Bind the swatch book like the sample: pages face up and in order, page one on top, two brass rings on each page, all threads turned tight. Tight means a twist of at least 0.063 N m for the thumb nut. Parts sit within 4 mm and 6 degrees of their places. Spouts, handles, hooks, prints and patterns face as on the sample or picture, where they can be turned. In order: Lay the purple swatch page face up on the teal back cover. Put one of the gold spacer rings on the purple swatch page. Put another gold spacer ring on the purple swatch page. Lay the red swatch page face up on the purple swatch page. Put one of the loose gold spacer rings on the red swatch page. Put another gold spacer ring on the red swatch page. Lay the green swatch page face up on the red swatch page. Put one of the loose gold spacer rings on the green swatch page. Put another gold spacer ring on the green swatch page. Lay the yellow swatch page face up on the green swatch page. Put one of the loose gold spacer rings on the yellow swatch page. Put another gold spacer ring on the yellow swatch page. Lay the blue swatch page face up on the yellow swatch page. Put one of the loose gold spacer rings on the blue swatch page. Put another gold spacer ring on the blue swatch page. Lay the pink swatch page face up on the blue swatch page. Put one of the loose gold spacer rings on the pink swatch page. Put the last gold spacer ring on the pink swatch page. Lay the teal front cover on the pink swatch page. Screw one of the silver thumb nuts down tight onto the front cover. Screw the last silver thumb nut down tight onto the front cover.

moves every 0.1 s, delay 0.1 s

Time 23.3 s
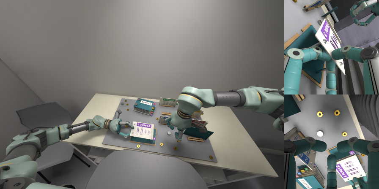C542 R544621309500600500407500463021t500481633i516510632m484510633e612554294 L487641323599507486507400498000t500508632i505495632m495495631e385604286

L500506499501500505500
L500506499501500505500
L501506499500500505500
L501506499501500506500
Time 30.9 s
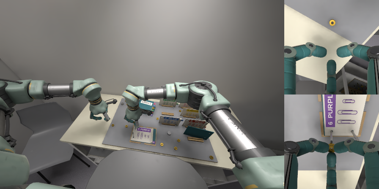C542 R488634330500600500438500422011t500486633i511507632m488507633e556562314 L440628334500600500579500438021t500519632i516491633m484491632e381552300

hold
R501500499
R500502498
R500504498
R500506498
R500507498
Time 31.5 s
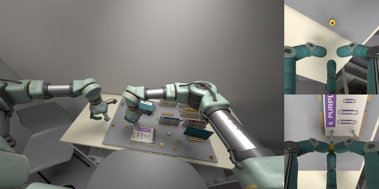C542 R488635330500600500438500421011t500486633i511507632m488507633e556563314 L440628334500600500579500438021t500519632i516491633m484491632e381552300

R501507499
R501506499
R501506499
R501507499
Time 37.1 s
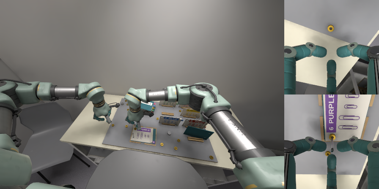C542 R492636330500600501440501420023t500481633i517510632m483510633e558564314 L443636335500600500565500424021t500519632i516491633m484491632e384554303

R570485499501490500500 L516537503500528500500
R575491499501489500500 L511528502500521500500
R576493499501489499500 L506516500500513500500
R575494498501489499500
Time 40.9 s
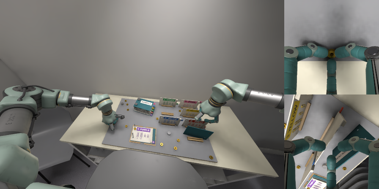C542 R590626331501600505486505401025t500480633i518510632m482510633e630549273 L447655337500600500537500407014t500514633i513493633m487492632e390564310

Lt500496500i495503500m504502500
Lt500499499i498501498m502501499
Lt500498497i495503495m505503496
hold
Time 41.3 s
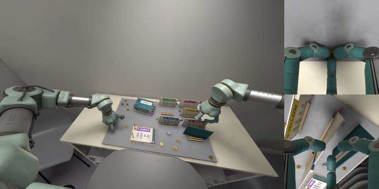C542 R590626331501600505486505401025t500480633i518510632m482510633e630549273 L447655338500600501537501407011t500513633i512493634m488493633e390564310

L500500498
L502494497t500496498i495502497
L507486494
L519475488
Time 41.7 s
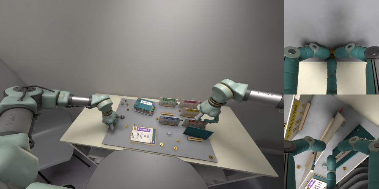C542 R590626331501600505486505401025t500480633i518510632m482510633e630549273 L448655337500600500537500407011t500514632i511494632m488493632e390564310

L532467481
L544464474t500497498i496502497m504503497
L551466470i497502498m503502498
L555468468
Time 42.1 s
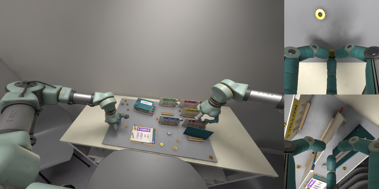C542 R590626331501600505486505401025t500480633i518510632m482510633e631549273 L457645332500600501537500407011t500514632i511494632m488493632e393561312

L556471467
L556474466
L553477467
L544484472
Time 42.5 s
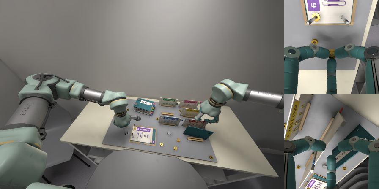C542 R590626331501600505486505401025t500480633i518510632m482510633e630549273 L475637322500600501537501407011t500514632i511494632m488493632e406558320

L532491480
L518496488
L508499494
L502499497
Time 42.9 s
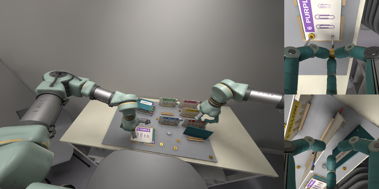C542 R590626331501600505486505401025t500480633i518510632m482510633e630549273 L485634316500600501537501407011t500514632i511494632m488493632e417557325

hold
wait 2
L499500499
L499503499
L499505499
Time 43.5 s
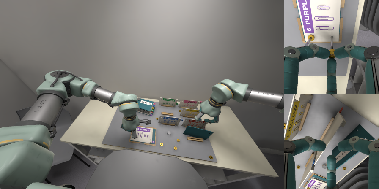C542 R590626331501600505486505401025t500480633i518510632m482510633e630549273 L485634315500600500537500407011t500514632i511494632m488493632e418557325

L499507499
L499507499i498502499m503503498
L499507499
L499507499
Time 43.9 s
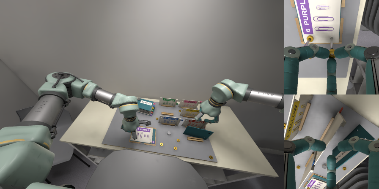C542 R590626331501600505486505401025t500480633i518510632m482510633e630549273 L485636315500600500537500407011t500514632i511494633m488493632e418559325

L499507499
L499507499
L499507499
L499507499
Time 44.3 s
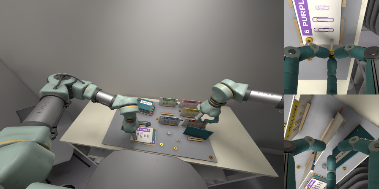C542 R590626331501600505486505401025t500480633i518510632m482510633e630549273 L485639315500600500537500407011t500514632i512494633m488494632e419561325

L499506499
hold
hold
hold
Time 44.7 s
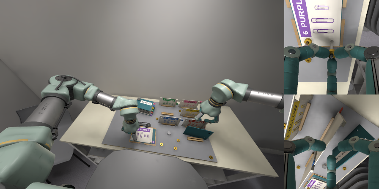C542 R590626331501600505486505401025t500480633i518510632m482510633e630549273 L485641315500600500537500407011t500514632i512494633m488494632e419562325

hold
R496504499 L500503499t500496498i496503497m505504497
R492510500501500500500 L500507499t500492495i490506493m510507492
R490518501 L500515499t500487491i484510487m516510486
R491523502t500505500i497498500m504498500 L499520499t500486490i483510485m517511485
R494523503t500506500i496497500m505498500 L499524499
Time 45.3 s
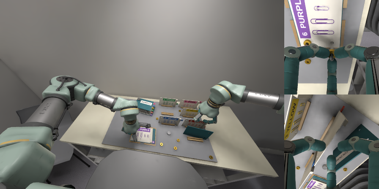C542 R589629332501600505486506401025t500480633i518510632m482510633e630550274 L485643316500600500537500407011t500514632i511494633m488494632e419564325

R497520502m505498500 L499525500
R499512501t500504500i496498500m505497500 L499522499
R499506500t500504500i496498500m505497500 L499517499t500490492i487508489m513508489
Rt500504500i496498500m505497500 Lt500496498i495503497m505503497
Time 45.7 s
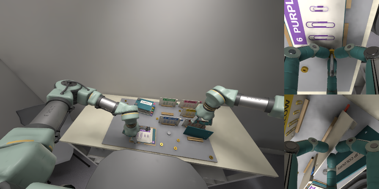C542 R587636332500600506486506401014t500486633i514508632m487508633e628554276 L485651316500600500537500407011t500514633i511494633m488494632e420569325

Rt500504500i496498500m505497499 L499503499t500501500i501500500m499500500
Rt500505500i496498500m505497499 L499496499t500502500i502499500m498499500
Rt500499500i496497500m505497499 L499489500t500504500i503498500m497498500
Rt500501499i500500499m503498499 L499474500500499499500t500504500i505497500m496497500
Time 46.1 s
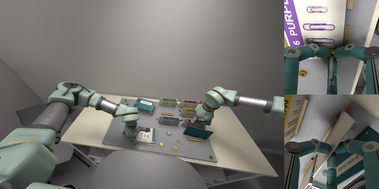C542 R587636333500600506486506401005t500490633i510506633m491505633e628554277 L485653316500600500537500407012t500514633i512494633m487494632e420570325

R500498499t500508494i491494492m509494491 L500460500500499497500t500503500
R499493498t500516488i483490484m517490483 L501455501498499491500m499498500
R499484498t500520484i478487477m522486475 L502457503497498484500t500502500i502498500m498498500
R499471498t500518485m520486477e499482500 L502466504496498478500t500502500
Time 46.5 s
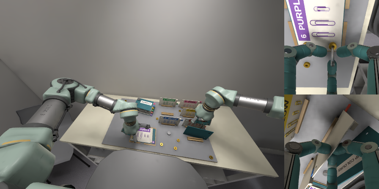C542 R587636333500600506486506401001t500491632i507505631m494505632e628554276 L486646316502600500538500407021t500518633i516491633m484491632e417564324

R499458498t500519485m520485477 L502473505496497476500
R499444499i479486478 L501480505496497475500
R497436498499500500500 L502483505496497475500
R485437498495499501500 L503486505495498475500
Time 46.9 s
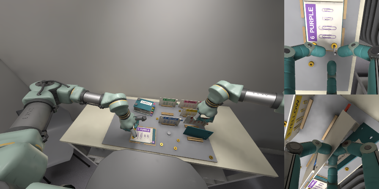C542 R587626332501600506486506401000t500492632i506506631m495505632e629548275 L488635317526596496539486409025t500520633i517490633m482490632e403565318

R470446497490499501500 L503487505495498475500
R451463496484500502500 L503488505495498474500
R438480496479500503500 L502489506495497474500
R429492495476500503500 L502489506495497474500
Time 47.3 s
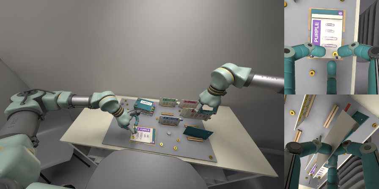C542 R581609332499600498486498401000t500492632i506505631m495505632e625538279 L489630319551586492535471411025t500520633i517490633m482490632e391571310

R426498495475500503500 L503489506495497475500
R426500494475500503500m519484477 L504489505494498475500
R426500494476500504500 L504489505494498475500
R426500493476500504500m521485476 L505489505494498475500
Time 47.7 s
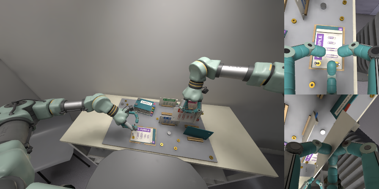C542 R559607330497596472486472405000t500492632i506505631m495505632e608537295 L491627321573568489527457414025t500520633i517490633m482490632e384577301

R427501494476500504500 L505489505494498475500
R428502494476500504500 L505489505494498475500
R433504494477500504500 L505489505494498475500
R447506494481500503500 L506489505494499475500
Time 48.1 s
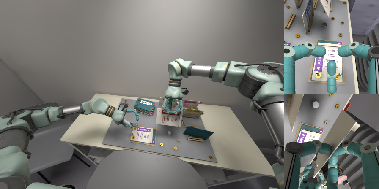C542 R536607327493585448488448416000t500492632i506505631m495505632e587542307 L493623322588546487516446418025t500520633i517490633m482490632e381585295

R464508495486500502500 L506489504494499475500
R481507496 L507489504494499475500
R493504497496501501500 L507490504494499476500
R498501498 L506491503496499480500
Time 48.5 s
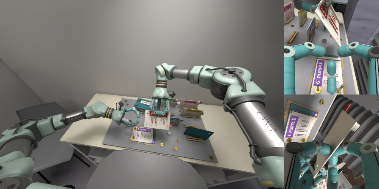C542 R522609326492574433490433427000t500492632i506505631m495505632e572548312 L495619324597520486501438422025t500520633i517490633m482490632e384597289

L504493502497499485500
L502495501
L501497500499500496500
hold
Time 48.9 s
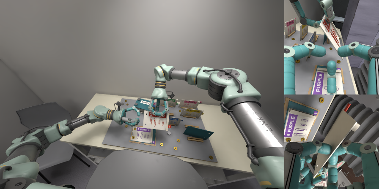C542 R521610326491573432489432428000t500492632i506505631m495505632e571549313 L496617325599501486490436424025t500520633i517490633m482490632e387605286

hold
hold
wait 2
R502499498 L501499498
R503499498 L502499498
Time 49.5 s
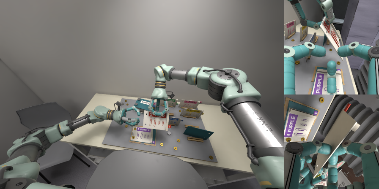C542 R521610326491573433489432428000t500492632i506505631m495505632e571549313 L496617326599500486489435424025t500520633i517490633m482490632e387606286

hold
hold
hold
hold
L506498498e504499506
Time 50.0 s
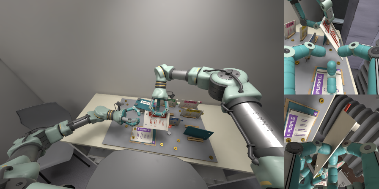C542 R521610326491573433489432428000t500492632i506505631m495505632e571549313 L497617325599500486489435424025t500520633i517490633m482490632e387606286

L512498498
L519498497
L522498496499500500500t500495500i496502500m503502500
L522498496i496503500m504502500
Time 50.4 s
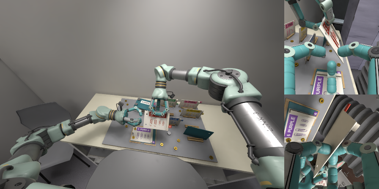C542 R521610326491573433489432428000t500492632i506505631m495505632e571549313 L500617325599500486489435424025t500520633i517490633m482490632e389606288

L519497495t500495500i496503500m504502500
L513498496t500496500i495503500m504502500
Lt500496500i495502500m504502500
Lt500496500i495502500m504502500
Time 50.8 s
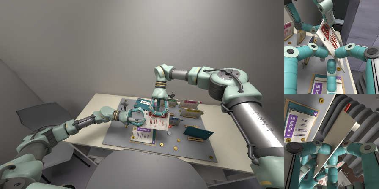C542 R521610326491573433489432428000t500492632i506505631m495505632e571549313 L505616324599499486489435425013t500514633i512493633m486492633e392608289

Lt500496500i495503500m504502500
Lt500496500i495503500m504503500
Lt500498500i495503500m504503500
Lt500501500i500500499m504503500
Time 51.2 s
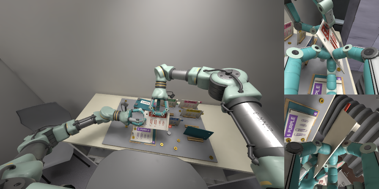C542 R521610326491573433489432428000t500492632i506505631m495505632e571549313 L506616324599499486489435425004t500510633i507495634m491494633e392608290

Lm505503500
Rt500514489i483489484m517488483 Lt500496497i494504495m505503496
Rt500505496i494496495m506495495 Lt500487492i484510488m513507488
R501498498t500499500i501500500m499500500 Lt500481486i477514478m519511478
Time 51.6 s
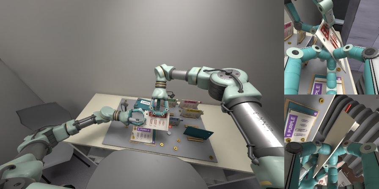C542 R521610326491573433489432428000t500492632i506505631m495505632e571549313 L506616324599499486489435425001t500511633i507496632m494496633e392608290

R501498499t500498500i502501500m498501500 Lt500481485i476515475m522513475
R501496500t500496500i503502500m497502500
R502492504t500496500i503502500m497502500 Lt500481485
R503486509t500489500i509504500m490505500
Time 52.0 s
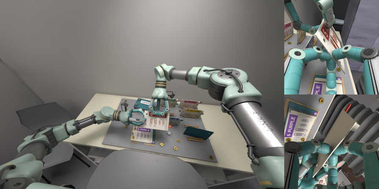C542 R521609326491573433489432428005t500489632i509507632m493507632e571549313 L506616324599500486489435425000t500509632i504495632m494495633e392608290

R504473514503501498500t500491500i508503501m490504500 Li477515474
R506463515506503496500t500494500 L500499499
R511463504512506493500i503501501 L496501498496500501500
R518471490517510490500t500502500i500500501m500499500 L489505498490500502500
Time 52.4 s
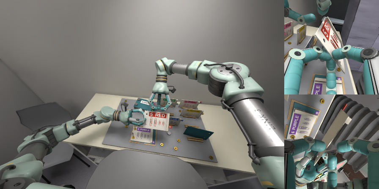C542 R522602330491576435487435426023t500479633i516510632m483511632e569544312 L506616324599499486489435425000t500509632i504495632m494495633e392608289

R526486474521513488500i500499500 L477512497480500503500
R532499465522514488500 L467519496471500504500
R536511459523515490500 L458525496462500506500
R536521457523516491500 L456530496458500506500
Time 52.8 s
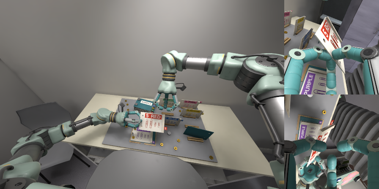C542 R530598325495589454469455416022t500481633i517509633m484510632e584535307 L498621324599500486491420441000t500509632i504495632m494495633e389607287

R534529459523517492500 L463535497457500506500e490494494
R530535463523517492500 L473539498459500506500
R523541470523517493500 L485534498466500505500
R517543477521516494500 L493527499475500504500
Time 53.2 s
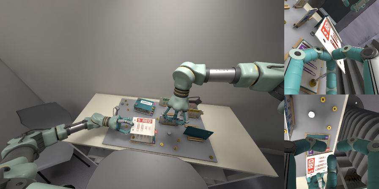C542 R541607314497598479451480415021t500481633i517509633m484510632e604537298 L487632323599499486497402482000t500509632i504495632m494495633e384604284

R510538485518513497500 L498516499
R505530491513509498500
R502518495 L501502499498501501500
R500509497504503500500
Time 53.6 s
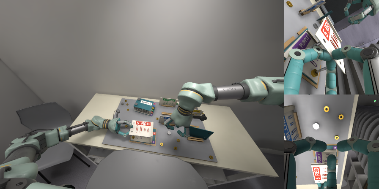C542 R544619310500600498440498420021t500481633i517509633m484510632e610543294 L486637323599500486499400499000t500509632i504495632m494495633e385606284

hold
L500499499500500500500
R501499499500500500500
hold
hold
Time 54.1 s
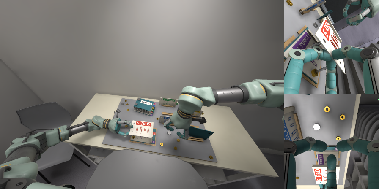C542 R544621310500600500438500421021t500481633i517509633m484510632e611545294 L486638323599500486500400500000t500509632i504495632m494495633e386606284

hold
hold
R500499499
L500498499
hold
R500499499
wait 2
L501499499500500501500
L502500499501500502500
L503501498501500503500
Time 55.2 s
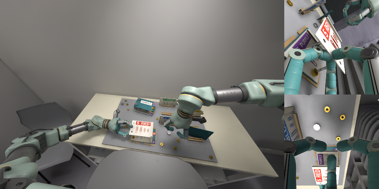C542 R544621310500600500438500421021t500481633i517509633m484510632e611545295 L486637323599500486500400500000t500509632i504495632m494495633e385606284

L503502498501500504500
L503503498501500504500
L502504499501500504500
L502505499501501503500
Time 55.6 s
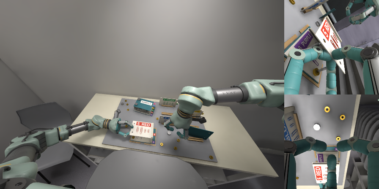C542 R544621310500600500438500421021t500481633i517509633m484510632e611545295 L486639323599504486504400499000t500509632i504495632m494495633e385605285

L501505499501501503500
L501506499501500504500
L500506499501500504500
L500506499501500504500
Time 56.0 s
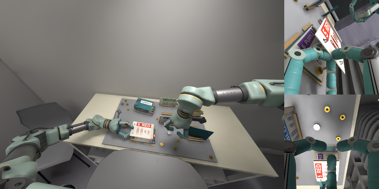C542 R544621310500600500438500421021t500481633i517509633m484510632e611545295 L487641323599508485508400498000t500509632i504495632m494495633e385605285

L500506499501500504500
L500506499500500504500
L501506499500500504500
L500506499500500505500
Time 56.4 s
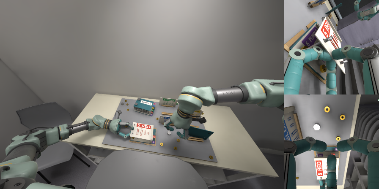C542 R544621310500600500438500421021t500481633i517509633m484510632e611545295 L486643323598512485512401497000t500509632i504495632m494495633e385604286

L500506499501500505500
L500506499501500505500
L501506499501500504500
L501506499501500504500
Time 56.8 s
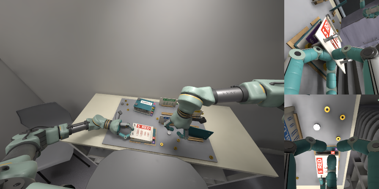C542 R544621310500600500438500421021t500481633i517509633m484510632e611545295 L486646323597517485517401497000t500509632i504495632m494495633e385603287

L501506499501500504500
hold
hold
hold
